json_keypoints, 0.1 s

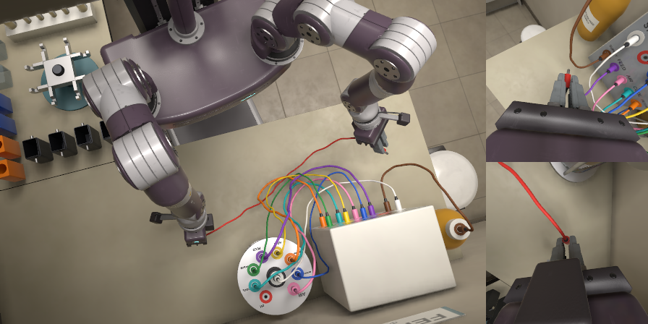R 411 -189 172, 31 -11 -94, 91 -27 33, 12. L 393 356 172, 55 26 -79, 58 -81 13, 12. Base. Camera 438 -78 1343, -13 6 -99, 41 91 0
{"right": {"points": [374.5, -174.9, 285.3, 396.6, -184.3, 166.7, 425.8, -192.8, 177.2]}, "left": {"points": [327.8, 324.6, 267.7, 402.7, 343.3, 174.4, 384.2, 369.2, 170.3]}, "base": [0.0, 0.0, 0.000]}

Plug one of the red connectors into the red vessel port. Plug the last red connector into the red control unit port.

{"right": {"points": [393.8, -179.0, 309.1, 427.7, -173.1, 193.7, 445.6, -178.9, 200.4]}, "left": {"points": [331.0, 319.9, 284.8, 408.8, 337.1, 194.5, 399.1, 354.5, 191.7]}, "base": [0.1, 0.0, 0.000]}
